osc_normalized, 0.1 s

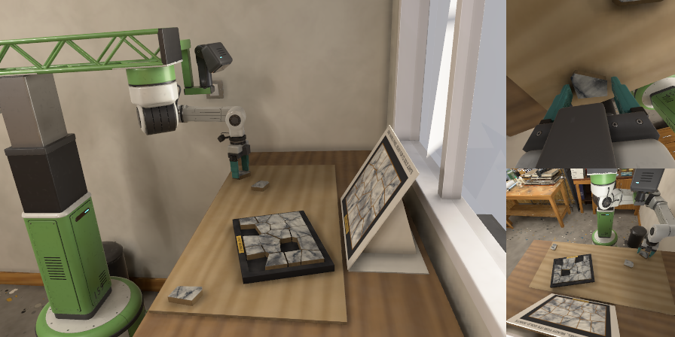R 507 336 34, 0 1 -100, -32 -95 -1, 75. Base. Camera 809 -1149 605, -16 92 -35, 99 14 -7

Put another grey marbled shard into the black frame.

[0.000, 0.000, -0.002, 0.000, 0.000, 0.007, 0.25, 0.000, 0.000, 0.000]
